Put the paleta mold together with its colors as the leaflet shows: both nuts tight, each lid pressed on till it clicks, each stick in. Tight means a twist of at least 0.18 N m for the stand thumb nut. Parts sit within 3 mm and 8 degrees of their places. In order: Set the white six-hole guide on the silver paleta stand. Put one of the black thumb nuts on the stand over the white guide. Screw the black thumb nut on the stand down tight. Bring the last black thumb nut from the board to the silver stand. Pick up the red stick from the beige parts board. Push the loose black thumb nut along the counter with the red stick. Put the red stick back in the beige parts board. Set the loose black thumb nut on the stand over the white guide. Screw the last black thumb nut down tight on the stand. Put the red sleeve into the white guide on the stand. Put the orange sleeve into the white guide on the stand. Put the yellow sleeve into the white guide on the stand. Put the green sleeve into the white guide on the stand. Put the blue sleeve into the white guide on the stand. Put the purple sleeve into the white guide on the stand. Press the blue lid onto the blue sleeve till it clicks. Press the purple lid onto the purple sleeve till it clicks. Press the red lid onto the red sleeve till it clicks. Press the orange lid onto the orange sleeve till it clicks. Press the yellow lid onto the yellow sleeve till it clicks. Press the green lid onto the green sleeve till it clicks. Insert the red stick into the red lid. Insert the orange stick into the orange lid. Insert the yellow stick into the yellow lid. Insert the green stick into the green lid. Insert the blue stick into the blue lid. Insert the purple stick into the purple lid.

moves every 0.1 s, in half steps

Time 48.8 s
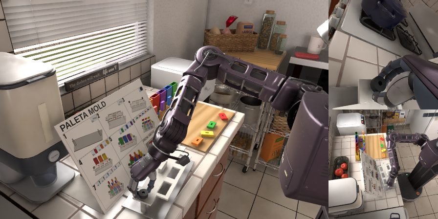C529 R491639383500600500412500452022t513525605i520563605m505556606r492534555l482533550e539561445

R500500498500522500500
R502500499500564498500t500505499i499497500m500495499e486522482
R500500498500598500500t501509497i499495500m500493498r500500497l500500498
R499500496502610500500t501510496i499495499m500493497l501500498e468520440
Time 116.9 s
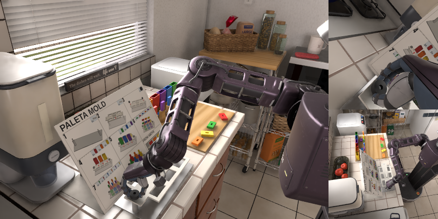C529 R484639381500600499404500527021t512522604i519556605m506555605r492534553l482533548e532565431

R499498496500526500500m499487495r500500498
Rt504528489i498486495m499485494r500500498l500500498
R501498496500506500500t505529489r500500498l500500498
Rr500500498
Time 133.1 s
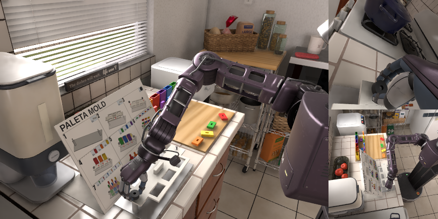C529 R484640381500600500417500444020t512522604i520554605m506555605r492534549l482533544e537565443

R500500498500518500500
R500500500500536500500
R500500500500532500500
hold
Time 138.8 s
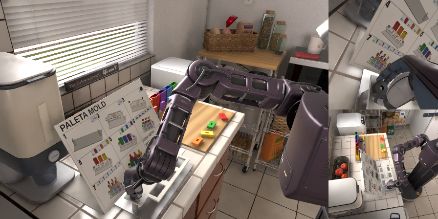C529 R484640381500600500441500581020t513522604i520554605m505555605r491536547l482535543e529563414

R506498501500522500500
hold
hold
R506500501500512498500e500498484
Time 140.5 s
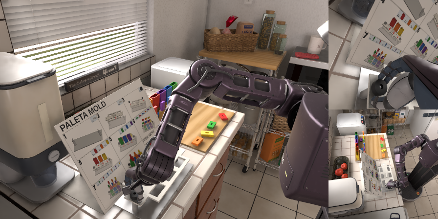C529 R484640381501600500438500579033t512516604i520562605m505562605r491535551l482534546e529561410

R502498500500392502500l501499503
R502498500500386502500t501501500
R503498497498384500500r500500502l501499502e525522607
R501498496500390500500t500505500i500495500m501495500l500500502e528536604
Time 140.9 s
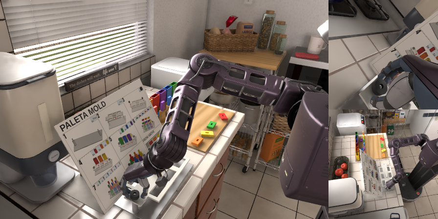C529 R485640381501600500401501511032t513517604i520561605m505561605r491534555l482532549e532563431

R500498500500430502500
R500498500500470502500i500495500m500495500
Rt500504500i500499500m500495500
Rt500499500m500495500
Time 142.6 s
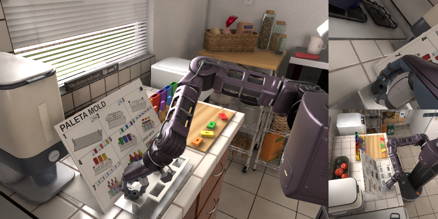C529 R484640381500600500400500507019t508524604i520556605m504555604r492535549l482534543e533567436

R500498498500534500500t510528489r500501498l500501499
hold
Rt512528488m500487494
hold
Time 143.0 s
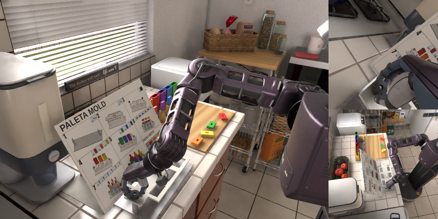C529 R484640381500600500402500518019t508523604i520555605m505555604r492536547l482535543e532568434

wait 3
R500498502
Rt513529488
hold
hold
R500498500500516500500
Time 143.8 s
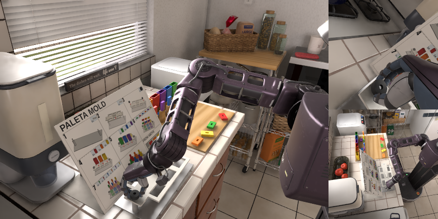C529 R484640381500600500402500518019t510523604i521555605m505555604r492536547l482535543e532568434

R500498500500528500500e492496475
R500498500502522500500t513529487m499487495
R500498502502510500500
R500498502
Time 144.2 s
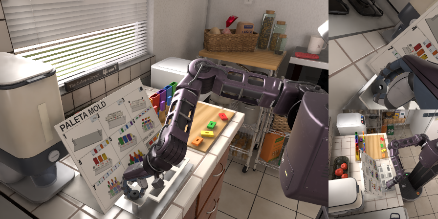C529 R484640381500600500405500530019t511523604i521555605m504555605r492536547l482535543e531567431

hold
hold
R500498502500512500500
R500498502500520500500e495494480
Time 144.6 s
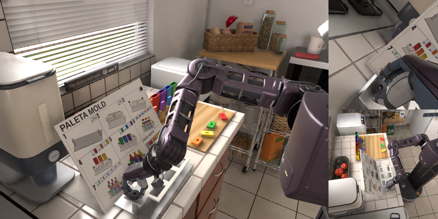C529 R484640381500600500405500532019t512523604i521555605m504554605r492536547l482535543e531567431

R500498502500518500500
hold
hold
Rt509523491i497488496m500491496
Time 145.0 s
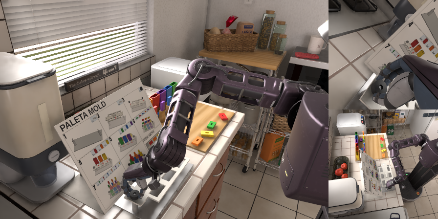C529 R484640381500600500408500539020t511523604i521555605m504555605r492536547l482535543e531567429

Rt503508498i499496499m500497499
Rt500499500i500501500m500501500
Rt500497500i500503500m500503500
Rt501496500i500505500m500505500
Rt502492500i500509500m500508500r500500503l500499503
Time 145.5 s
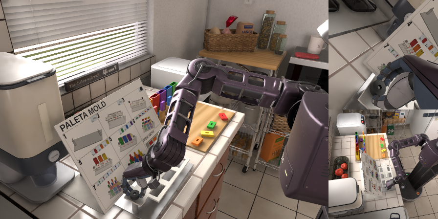C529 R484640382500600500408500540027t511519604i521558605m504557605r492536547l482535543e531567429

R501500496i499506500m501506500r500499503
Rt501497500r500498506l501498505
R502496499r500500503l500500503
R502482499t500501500m500501500r500500503l500500503
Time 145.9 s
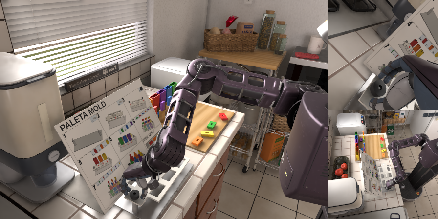C529 R484640382500600500408500540038t513513604i520564605m505563605r492534552l482533547e531567429

R503466503t500501500r500500502
R510460525r500499503
R518464550r500500502
R523472572r500500501l501499501e532462560
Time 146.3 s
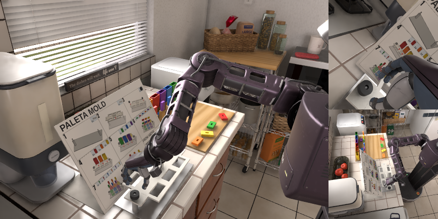C529 R486633387500600500408500540037t513514604i520564605m505564605r492534555l482534549e534562435

R524482576e536456554
R519488563e531464541
R513492540
R508496518
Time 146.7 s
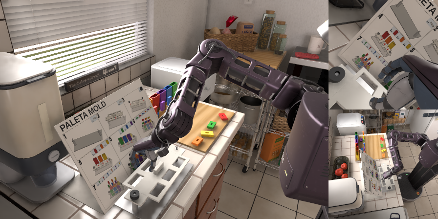C529 R490630400500600500408500540037t513514604i520564605m505564605r492534555l482533550e540555444

hold
hold
hold
hold
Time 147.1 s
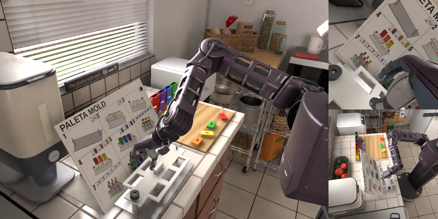C529 R490630401500600500408500540037t513514604i520564605m505564605r492534555l482533550e541555445

hold
R501500496
R501500494
hold
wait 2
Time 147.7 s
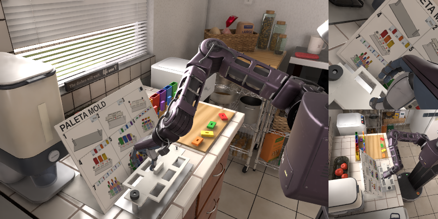C529 R490630400500600500408500540037t513514604i520564605m505564605r492534555l482533550e540555445

B500497501
B499490505
B499479511
B499468517
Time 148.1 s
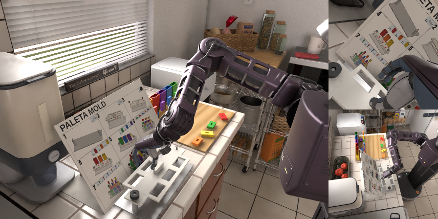C529 R491630402500600500407500538037t513514604i520564605m505564605r492534555l482533550e541555448

B498459521
B498452525
B498445528
B498441530
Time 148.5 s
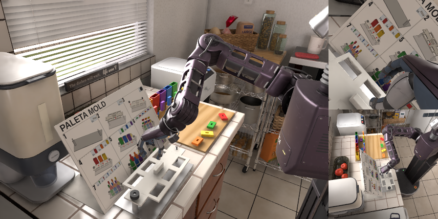C529 R495630415500600500405500530037t513514604i520564605m505564605r492534555l482533550e541555462

B498440531
B498440531
B498442530
B498447528
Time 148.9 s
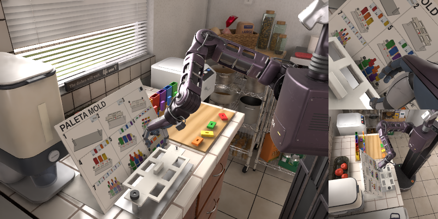C529 R499630429500600500402500521037t513514604i520564605m505564605r492534555l482533550e540555480

B498455523
B498462519
B499471515
B499482510
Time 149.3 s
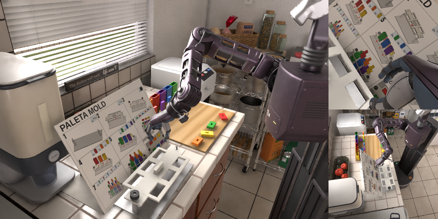C529 R500630437500600500401500516037t513514604i520564605m505564605r492534555l482533550e538555491

B499492504
hold
hold
hold
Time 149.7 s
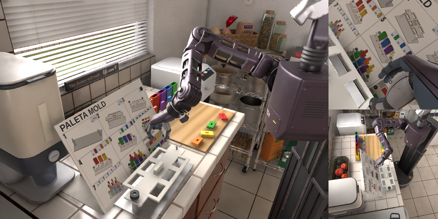C529 R500630437500600500401500516037t513514604i520564605m505564605r492534555l482533550e538555492

hold
R504478507t500501500
R509456515t500506500i500497500m500498500r500500499
R516446541t500501500i500499500m500501500r499500500
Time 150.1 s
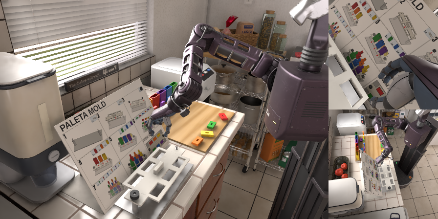C529 R501624440500600500401500516033t513517604i520563605m505563605r492534555l482533550e540552495

R524450570500498500500t500507499i500496499m500497499r500500499
R528466587500492500500t500499500i500501500m500499500r500500501e552476587
R529482592502484500500i500501500
R526492579504474499500
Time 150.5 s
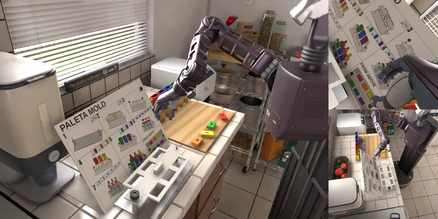C529 R506618457500600500400500508033t513517604i520563605m505562605r492534556l482533550e550548512

R522498567504466499500
R520502559504462499500t500499500e559530579
R518504558504462501500e563540578
R516504560504462501500e566548574
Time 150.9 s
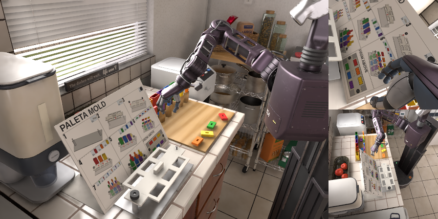C529 R510619470499600503402500481034t512516604i520563605m505562605r492534556l482533550e562553529

R516504560504464501500e568542565
R514504559504464501500e567540554
R510506560504462501500e565540545
R503506561506462501500e559536537
